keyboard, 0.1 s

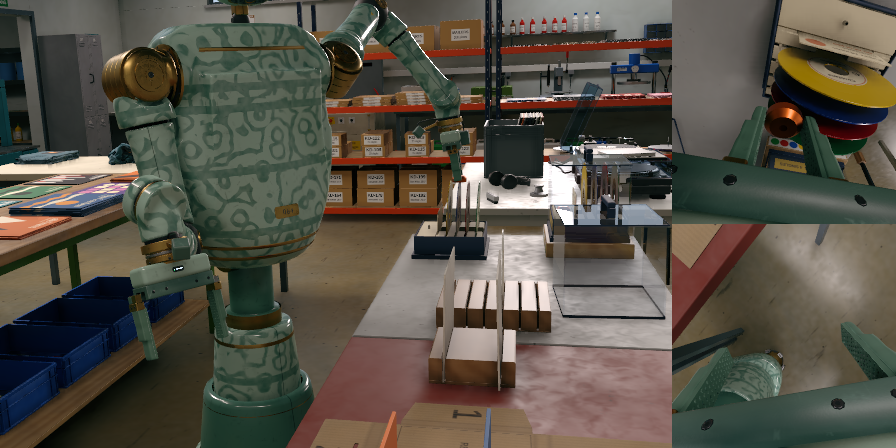R -237 393 1062, 20 96 -22, -74 0 -67, 110. L 312 302 1988, 15 99 -4, 23 0 97, 36. Base. Camera 524, -1 21 98, 100 4 0

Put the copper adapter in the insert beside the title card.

L> a14 r1 w15 x10
